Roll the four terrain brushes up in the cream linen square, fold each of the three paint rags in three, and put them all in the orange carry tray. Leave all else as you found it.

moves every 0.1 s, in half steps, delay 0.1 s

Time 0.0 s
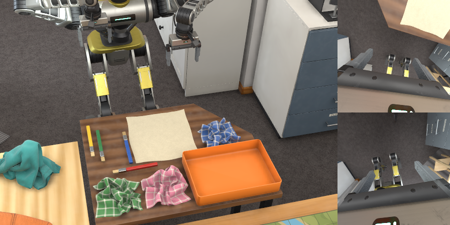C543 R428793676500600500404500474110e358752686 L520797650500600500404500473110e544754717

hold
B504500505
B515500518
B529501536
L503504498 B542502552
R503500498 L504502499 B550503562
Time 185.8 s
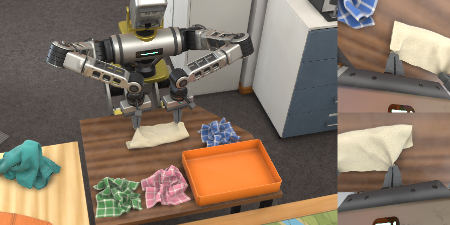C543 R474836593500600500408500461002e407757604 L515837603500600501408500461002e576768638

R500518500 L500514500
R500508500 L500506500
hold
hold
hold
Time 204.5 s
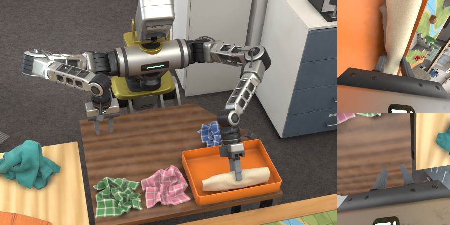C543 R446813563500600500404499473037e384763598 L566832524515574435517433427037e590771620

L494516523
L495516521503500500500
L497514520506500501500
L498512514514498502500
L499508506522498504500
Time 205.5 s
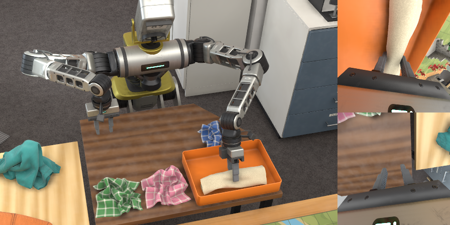C543 R446813563499600500404499473037e384763598 L565838530509591460521459411037e588773618

L502506496526500506500
L501504494521500505500
L501504494514500502500
hold
hold
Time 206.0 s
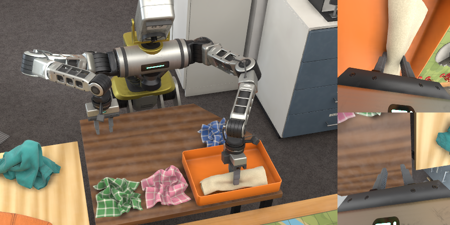C543 R446813563499600500404499473037e384763598 L565839528505597478522477405037e580777610

hold
hold
L500502500503500500490
L500504500504500502510
hold
hold
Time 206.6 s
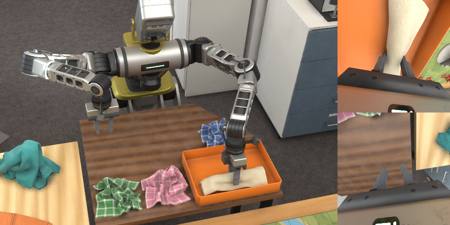C543 R446813563500600500404500473037e384763598 L565839528505598480522479405047e579778610

L500500500500500500497
hold
hold
L500500500500500500512
hold
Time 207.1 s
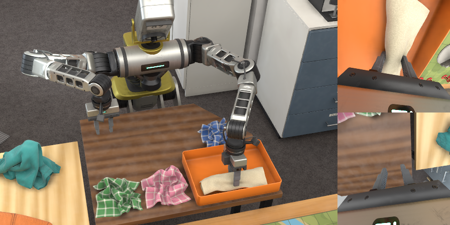C543 R446813563500600500404500473037e384763598 L565840528504598480522479405049e579778609

hold
hold
L500500500500500500507
hold
L500498500
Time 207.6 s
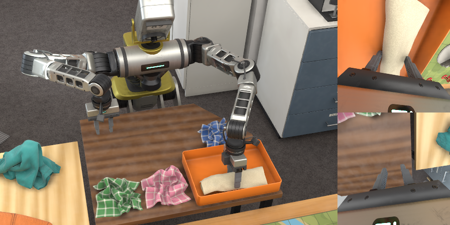C543 R446813563500600500404500473037e384763598 L565840528504598480522479405063e579778609

L500492500
L501480502500500500503
L499464506
L497448510
L496436515
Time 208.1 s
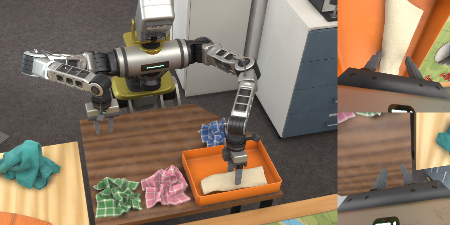C543 R446813563500600500404499473037e384763598 L565834529505598480522479405066e579776610

L495432518502502499497
L497426524503508500500
L498422528506514501500
L498434526506512501500e497466517
L498456518503508500500
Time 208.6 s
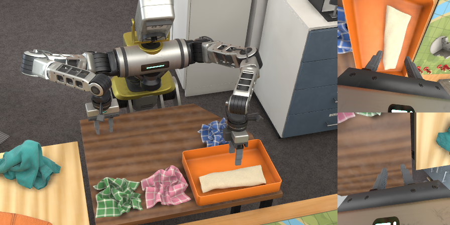C543 R446813563499600500404499473037e384763598 L564814535503598482516482403063e581768614

L500478510
L501494504500502500497
hold
hold
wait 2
R515500507500498500500 L502498506503504500500
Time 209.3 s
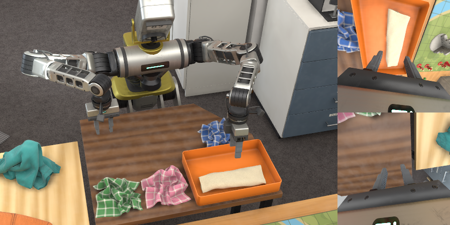C543 R446813563500600500404499473037e384763598 L564810537502598482513482402060e581764616

R533502516500496500500 L504498512504508499497
R558504527500494500500 L511496522507512500500
R577504536500492500500e550466477 L513494532512516499497
R584506539500490500500e560462477 L515494536512520499500
R582506540502490499500e563466478 L515494538510522498500
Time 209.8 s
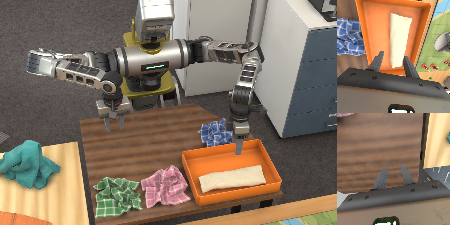C543 R458814568499600500405499469037e391758594 L566809542501599488504488401054e582764618

R581506539502490499500e564470477 L513496540509522499500
R579506535499490498500e567474480 L512496541510522500496
R577508534499490498500e568478482 L513498542510524500500
R575508533502490499500e569482483 L513498542507524500500
R572508530502490499500e568484486 L512496545506526501500
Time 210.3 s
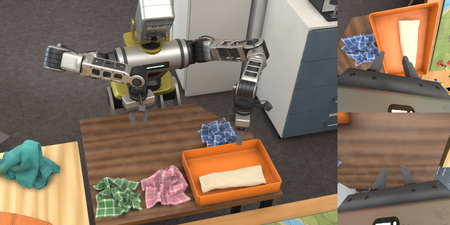C543 R480816578499600499408499460037e409750588 L569808553501600496483497402050e588763624

R570508529500490497497e568488489 L512498545506526501495
R568510528500490500500e567492492 L512498545503526500500
R567510526500488500500e569496493 L512500548502526499500
R566510524500488500500e567498494 L513500550502528499500
R564508526500488497500e565500496 L512500552500530500495
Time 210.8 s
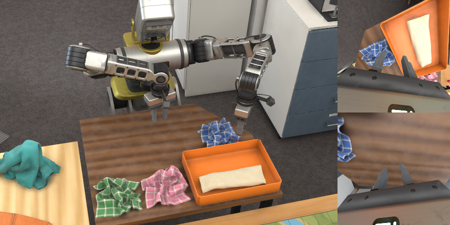C543 R499818586499600500413499451034e429747586 L572808565500600499459500409045e596764633

R563510524500488497500e565504498 L516502557501534502500
R565512523500486500500e564508501 L517502562501536502500
R562514522500486500500e566510503 L515502563502536499500
R559512522500486500500 L515504563502536499496
R558512520499486498500 L512504562500536500500
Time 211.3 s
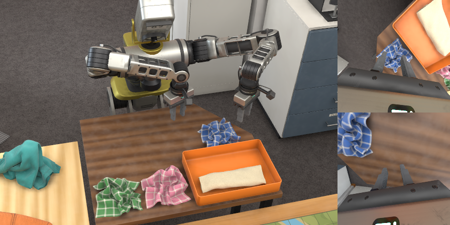C543 R516821593500600500419500441034e447748586 L576808581500600500433500426040e605767646

R555516520499486498500 L511506561501536502500
R549516517500488500500 L507506559501532502500
R544516513500490500500 L504506554502528499500
R540518511500492500500 L499508547502524499500
R536522509502494499500 L494510541500520500500
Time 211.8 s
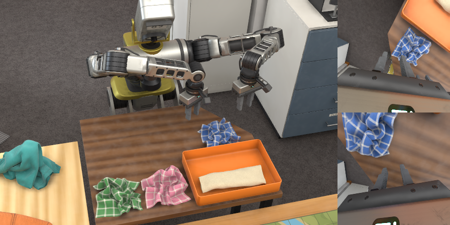C543 R530825598499600500427499432034e461753587 L579810597500600500413500451036e611773659

R531526505502494499500e532514507 L490516539500518500500
R526530502499494498500 L490520534500516500500
R522532499 L492520527501512502500
R516532498500498500500 L494518519501508502500
R509528499 L496516512
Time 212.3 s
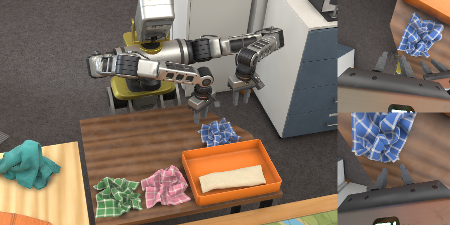C543 R538832599500600500431500428034e470757588 L577814607500600499406500465036e613778666

R506524498 L497512507
R503524498 L496508505
R502524496 L497508502
R500522497 L496506501
R502520499 L496504501
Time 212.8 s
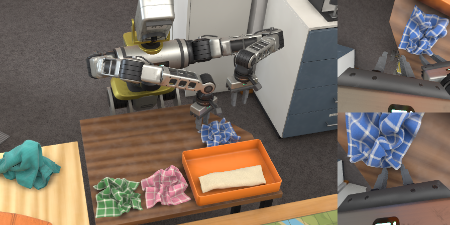C543 R540839598500600500431500428034e473761587 L576817609500600500406500467036e614780668

R500516500 L496502501
R500510500500500500497 L497502500
hold
hold
hold
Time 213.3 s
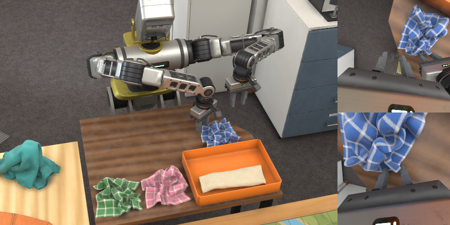C543 R540843598500600500431500428031e473763587 L575818609500600500406500467036e614780668

hold
hold
R500504500500500500503
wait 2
R499504498500500500497
R497504500
R493504500
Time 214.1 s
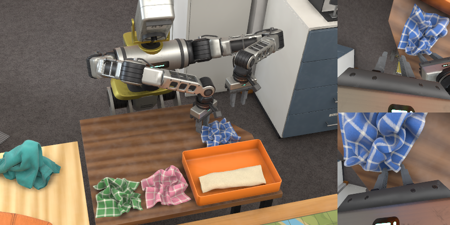C543 R540843598500600500431500428031e473763587 L575818609500600500406500467036e614780668

R486504500500502500500
R478504503500504500500
R473504504501506502500
R471504504501506502503
R471504504501504502503
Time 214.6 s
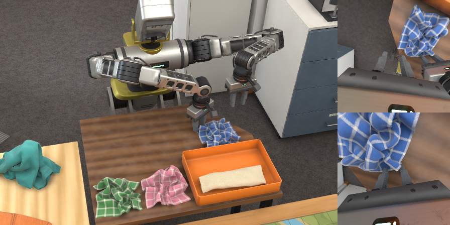C543 R536843599501600500429500429031e470761586 L575818609500600500406500467036e614780668

R473506504501504502500
R476506504501504502497
R480504502501504502500
R487504502
hold
